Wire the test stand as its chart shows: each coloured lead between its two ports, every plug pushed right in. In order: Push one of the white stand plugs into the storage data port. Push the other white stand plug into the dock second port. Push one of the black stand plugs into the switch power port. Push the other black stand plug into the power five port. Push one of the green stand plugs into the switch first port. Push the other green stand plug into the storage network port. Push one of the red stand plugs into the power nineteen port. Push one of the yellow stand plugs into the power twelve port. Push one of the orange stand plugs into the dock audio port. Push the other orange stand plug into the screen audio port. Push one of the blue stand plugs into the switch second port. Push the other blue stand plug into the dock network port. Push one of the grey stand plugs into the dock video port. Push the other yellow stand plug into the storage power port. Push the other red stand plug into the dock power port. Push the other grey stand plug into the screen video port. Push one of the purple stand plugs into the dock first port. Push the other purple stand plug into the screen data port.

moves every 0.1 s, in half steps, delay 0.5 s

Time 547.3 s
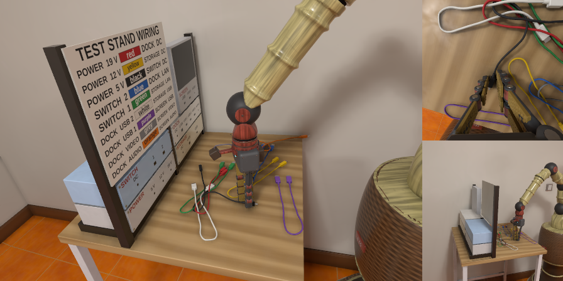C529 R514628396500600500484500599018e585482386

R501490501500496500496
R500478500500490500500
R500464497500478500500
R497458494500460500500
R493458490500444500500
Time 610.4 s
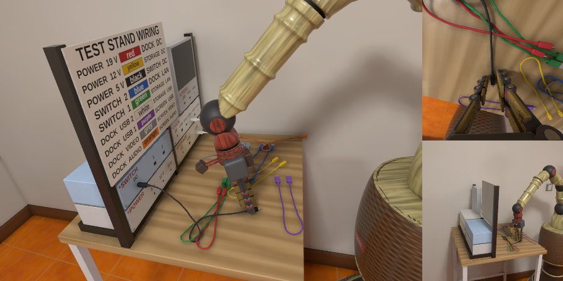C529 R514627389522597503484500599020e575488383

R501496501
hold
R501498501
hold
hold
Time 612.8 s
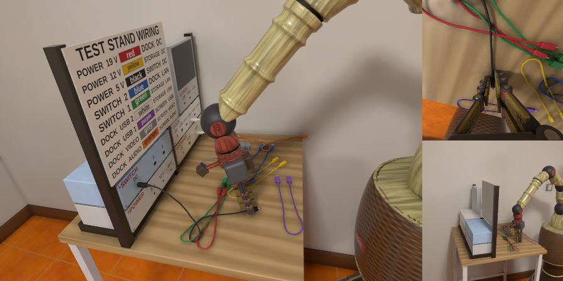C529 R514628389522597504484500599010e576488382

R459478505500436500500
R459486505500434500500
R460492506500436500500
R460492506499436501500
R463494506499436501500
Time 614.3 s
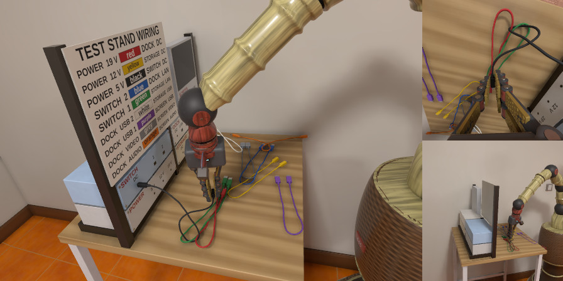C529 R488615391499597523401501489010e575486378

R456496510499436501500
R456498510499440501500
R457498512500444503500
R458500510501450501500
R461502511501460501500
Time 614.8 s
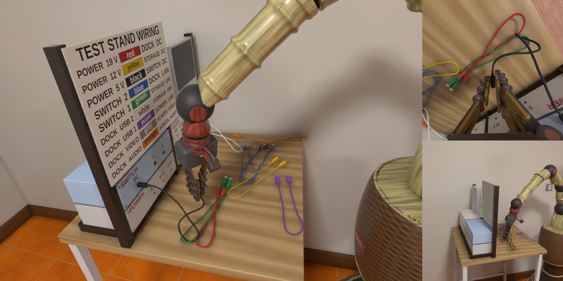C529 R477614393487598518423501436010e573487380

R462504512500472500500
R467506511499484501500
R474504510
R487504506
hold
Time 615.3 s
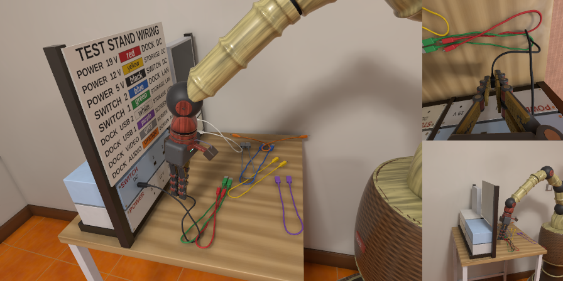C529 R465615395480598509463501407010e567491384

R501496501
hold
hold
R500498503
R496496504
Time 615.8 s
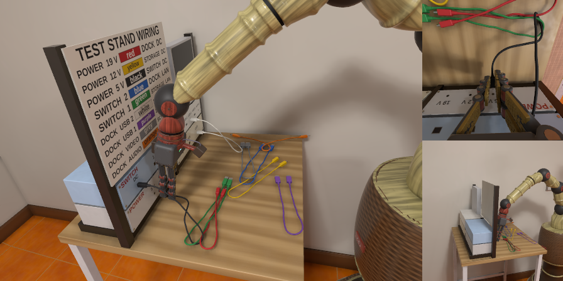C529 R458617397479598506473500404010e563494386

R491496505500498500500
R491496505
R493496507
R494496505
R494496503
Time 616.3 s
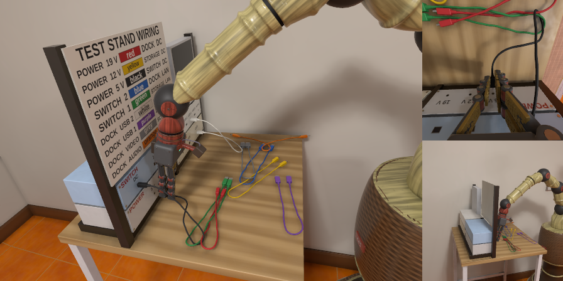C529 R458617398479598506473500404010e562494386

R494496503
R493496504
R491494505
R490494504
R488494505
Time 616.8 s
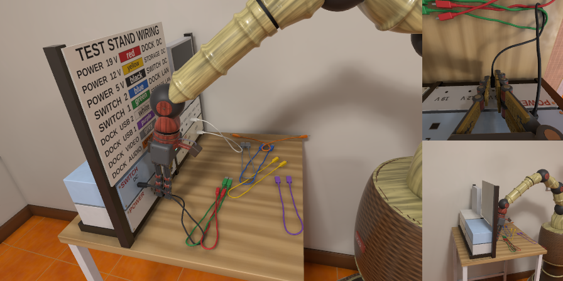C529 R456617399479598506473501404010e561496386

R488494505
R487494506
R486494505
R484494506
R484492506
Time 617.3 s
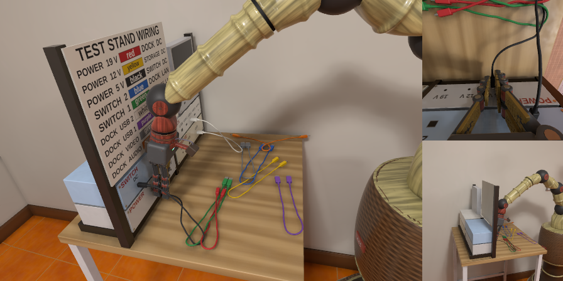C529 R454617399480598506473501404010e559497386

R486492505
R484492506
R481492506
R478492509
R475492509
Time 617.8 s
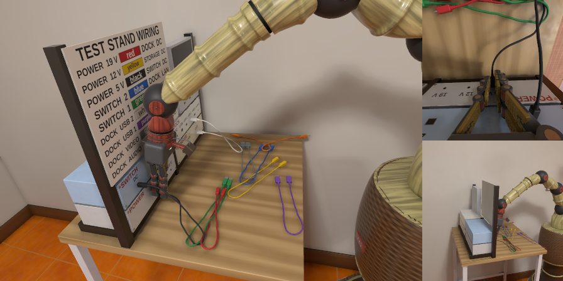C529 R452617399481598506473501404010e557498387

R473490508
R500498503500500500500
hold
hold
R500498503
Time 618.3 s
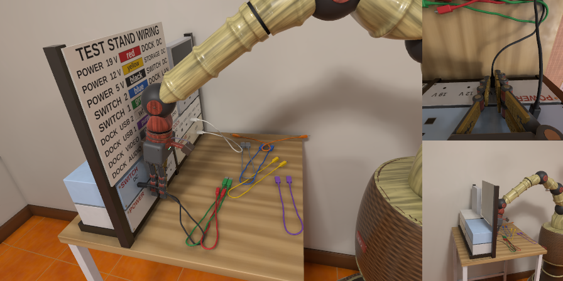C529 R452617400482598506473501404010e556500387

hold
hold
hold
R501498501
hold
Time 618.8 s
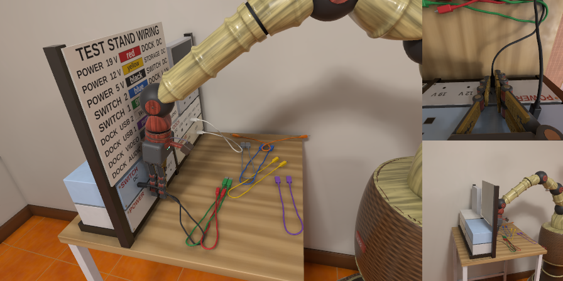C529 R452617400483598505473501404010e556499387

hold
R503496500
hold
hold
hold
R503496503500500500510
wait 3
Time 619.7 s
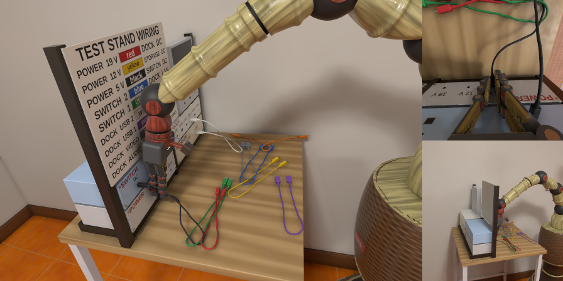C529 R452617400483598506473501404010e557499387

R503496500
hold
R507490499
R517476498
R532464493500494500500
R549466489499482499500
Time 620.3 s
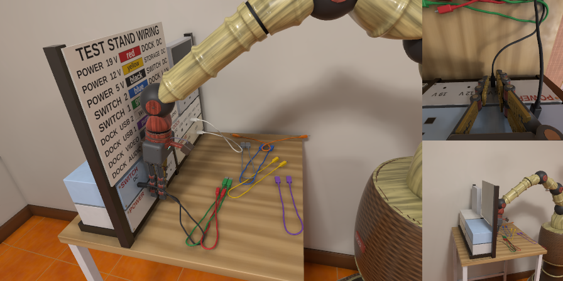C529 R452617400483598506473501404020e557499387

R560474486499464496492
R562486485500444494500
R557494486499428493500
R552500489500420492500
R547500490500420492500
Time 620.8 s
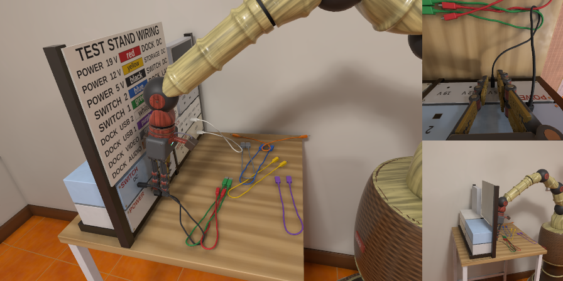C529 R458611398483598505479501402020e563493386

R546502488503420492500
R546498488505420493500
R547500487506420495500
R547502487506420495500
R546504486506422495500
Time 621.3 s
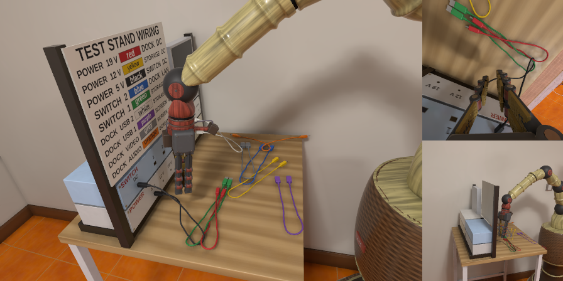C529 R472610394489599496539501408012e570488387

R545508487507428496500
R540514488506436497500
R536520492506444497500
R524528494504454499500
R516530497503468500500
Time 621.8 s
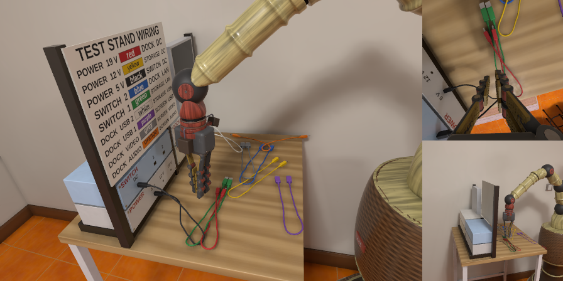C529 R484611390497600496590501457012e574485385

R507530499501484501500
R504524502
R504510502500500500500
hold
R501496501
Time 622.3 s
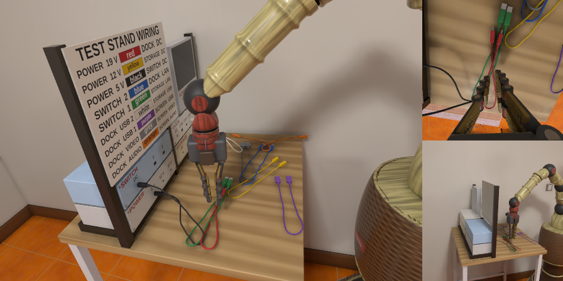C529 R491618388500600500600500502012e575485383

hold
hold
R501500507
R502502511500502500500
R502504511
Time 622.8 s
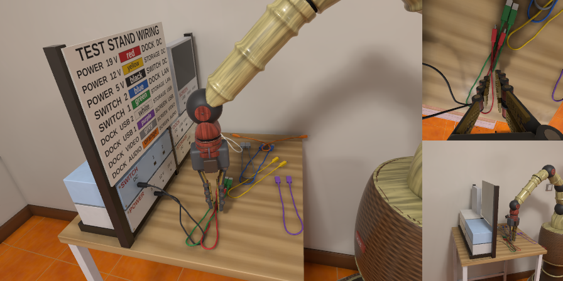C529 R491621388500600500600500504012e574487383

R501504510500504500500
R501504510
R502504511500504500500
R501502513
R501502513500504500500
R499502511500504500500
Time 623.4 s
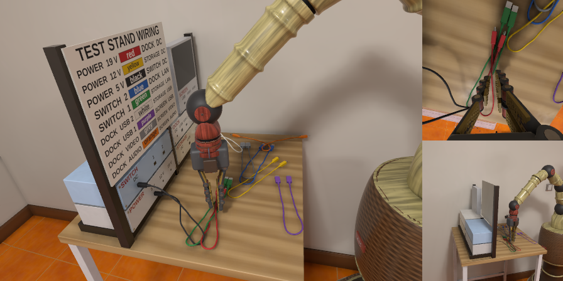C529 R491623390500600500600500503012e573487384

R501504510500504500500
R502504511
R502504511500504500500
R502504511
R501504510
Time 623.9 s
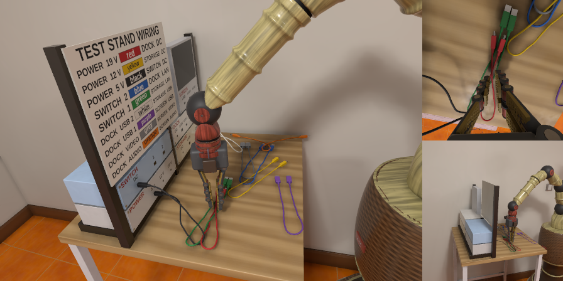C529 R491624392500600500600500499012e572488385

R501504510500502500500
R501504507
R503504503
R503504500
R503504500
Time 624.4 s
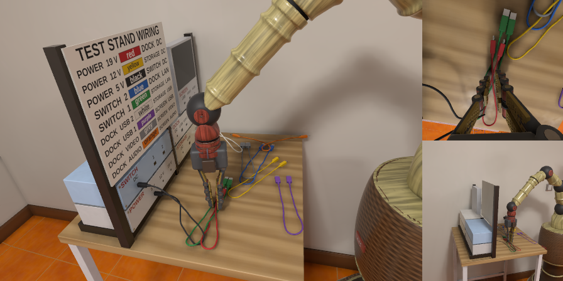C529 R491626394500600500600500496012e571489386

R501504501
R501502501
R501500501
R503498503499500501488
hold
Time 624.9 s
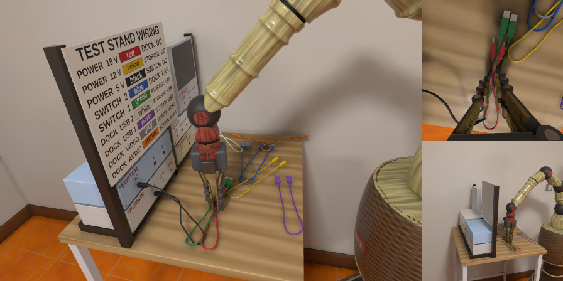C529 R490628396500600500600500496012e570490387

hold
hold
hold
hold
hold
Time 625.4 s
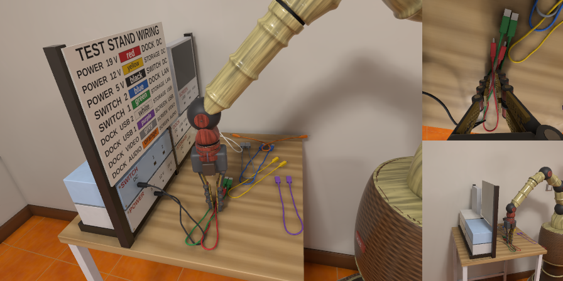C529 R490629396500600500600500496012e570491387

hold
R501488499
R503480497500502500500
R503474497500504500500
R506472497500504500500
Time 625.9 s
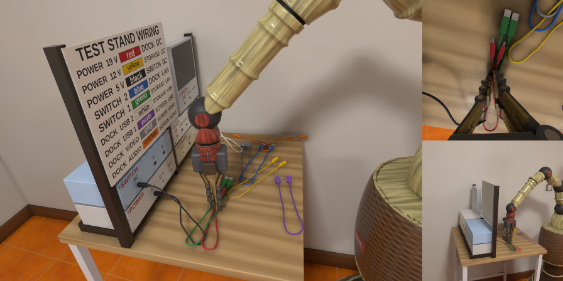C529 R490629396500600500600500496003e570491387

R506468495500504500500
R506466495500506500500
R506468495
R507474496499504499500
R506484497
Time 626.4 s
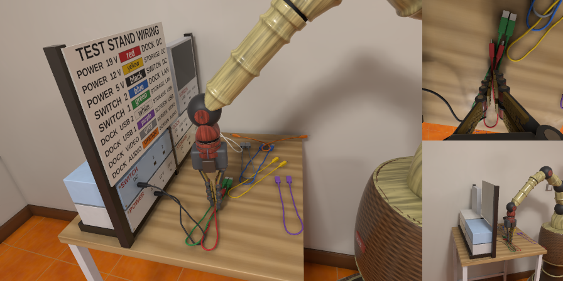C529 R491625395500600500600500494003e572489386

hold
hold
hold
hold
R513492496501506501500
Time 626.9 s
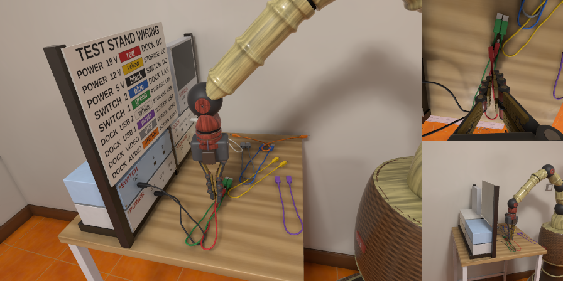C529 R492619394500600500599500490003e575486386

R523486490501512501500
R538484482500522500500
R548484479499532499500
R557490473499544499500
R561496469499552499500
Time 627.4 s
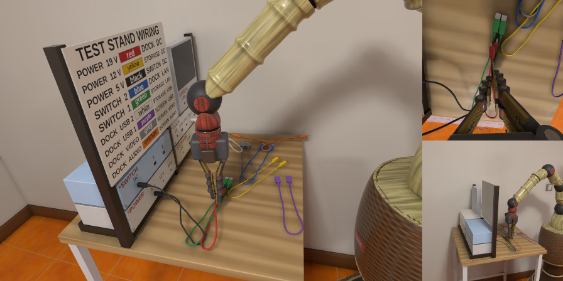C529 R492618394500600500599499489003e576485385

R564506467499556499500
R563512468499558499500
R551522470500554500500
R541530474499546499500
R525536480499538499500
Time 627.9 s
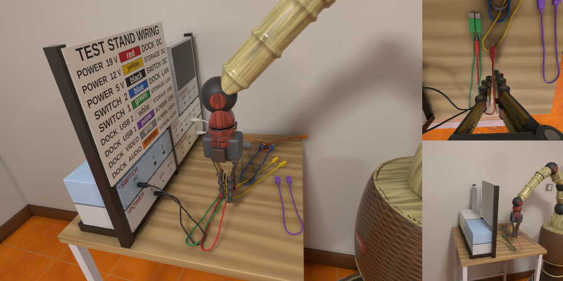C529 R503616388500600500592500462003e586480382

R511536485499530499500
R502532490500522500500
R497524494500516500511
R499510499
hold
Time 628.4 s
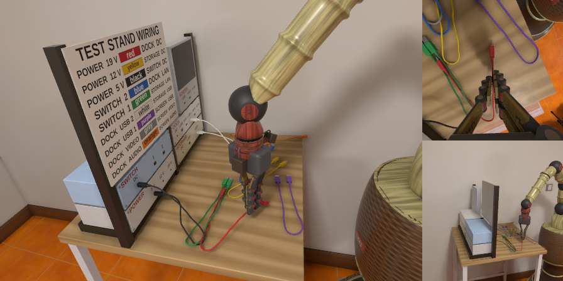C529 R516622380500600500565500424003e590479379

hold
R501496501
hold
hold
hold
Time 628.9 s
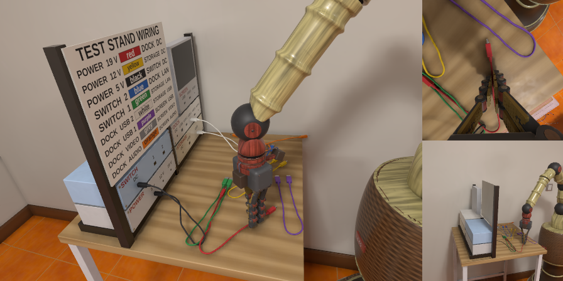C529 R516629377501600500553500415003e586481379

R500476503
R497456505499502501500
R484444512499516501497
R475452517500536500497
R466464519500558500500
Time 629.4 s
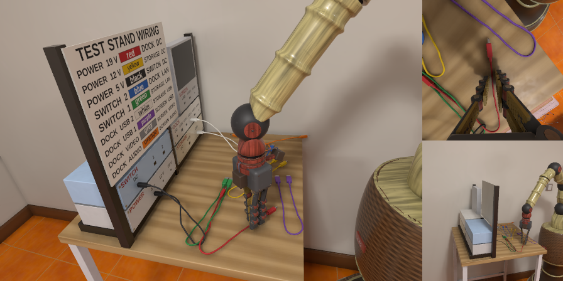C529 R516629377501600500553500415014e586481379

R466474519500572500500
R468482518500580500500
R471484518499582499500
R469486517500582500500
R471488515500582500500
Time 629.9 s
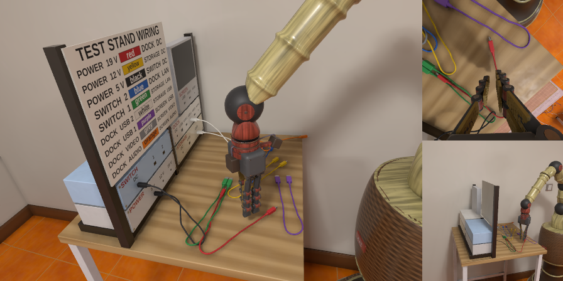C529 R512618380500600500538500407014e589479379

R471490513500582500500
R471490513499584501500
R471492513499584501500
R471492513500582500500
R471494513500582500500
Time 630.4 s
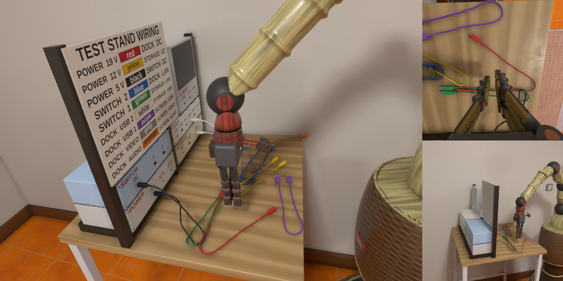C529 R502615385500600500460500408011e584480381

R468494512500582500500
R469498514500582500500
R467502514499578501500
R471510513499572501500
R477514510500564500500
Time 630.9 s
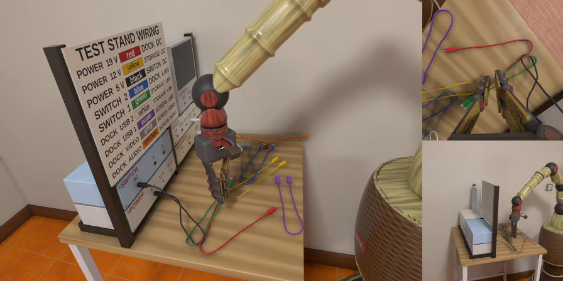C529 R494613387500600500409500460011e579483383

R484518506500552500500
R491522505501540501500
R497526503501524501500
R501524501
R501516501
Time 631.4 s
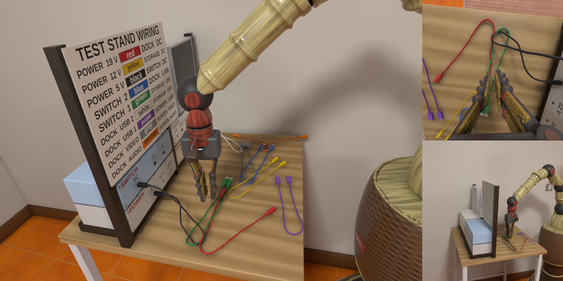C529 R486615390500600500403500526011e572487384

hold
R501496501
hold
hold
hold
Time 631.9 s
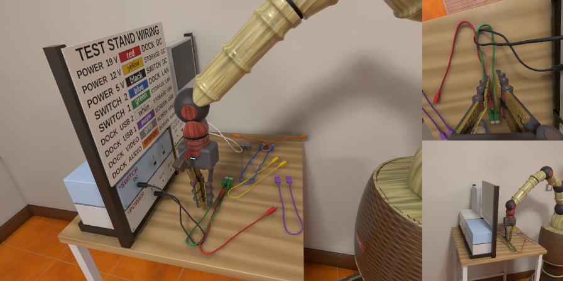C529 R484622391500600500410500544011e569490384

R501500501
R501504501
R501508501
R501508501
R500508503
R500508503
